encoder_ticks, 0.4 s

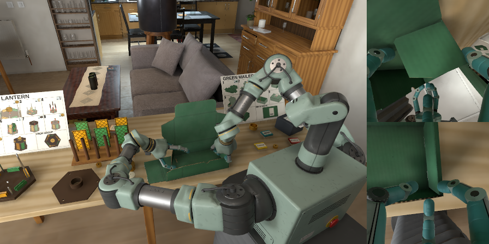R joints 128 -5 -125 120 -103 76 43, 403 -31 889, 32 -29 -90, -68 -74 0, 29, tips 0 -26 147, 22 13 147, -13 10 142. L joints 74 48 -80 83 -70 77 -13, 523 148 860, -9 -81 -58, 99 -16 7, 109, tips 0 63 147, 53 -31 146, -54 -32 147. Torso joints 266. Base. Camera -227 502 1605, 74 -37 -56, -44 -90 1
3504,1992,621,3411,873,2913,2533,29,0,-26,147,22,13,147,-13,10,142,2885,2597,1139,2993,1251,2927,1904,109,0,63,147,53,-31,146,-54,-32,147,266,0,0,2048

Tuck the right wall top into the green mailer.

3490,1983,612,3427,841,2896,2550,44,0,-25,146,22,12,146,-35,17,150,2862,2604,1146,2997,1255,2905,1875,123,0,48,147,96,-25,133,-55,-32,147,265,0,0,2048
